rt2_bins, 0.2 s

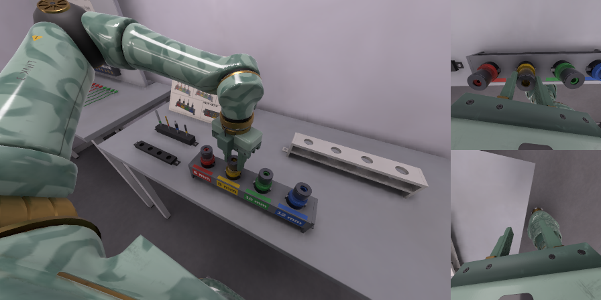R 314 -402 1053, 0 0 -100, -92 -40 0, 55. L 407 143 994, 1 0 -100, -25 -97 0, 35. Base. Head 28 46. Camera 164 38 1310, 61 33 -72, 48 -88 0

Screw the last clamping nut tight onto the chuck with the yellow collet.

0 128 128 128 128 128 128 127 128 128 128 127 127 88 147 128 128 128 128 128
